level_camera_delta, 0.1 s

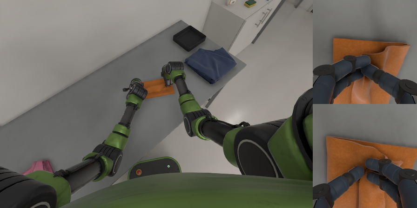R 73 856 586, 1 100 -3, 44 -3 -90, 2, tips 0 -10 145, 12 9 146, -12 9 146. L -121 841 508, -5 96 27, -23 -27 93, 0, tips 0 3 140, 12 -1 142, -12 -7 145. Base. Camera 883, 0 90 44, 100 0 0

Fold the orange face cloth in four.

R500500500500500500501t500500500i500501500m500500500 L498500505484500497500t500485491i500511494m500517492 B500500500
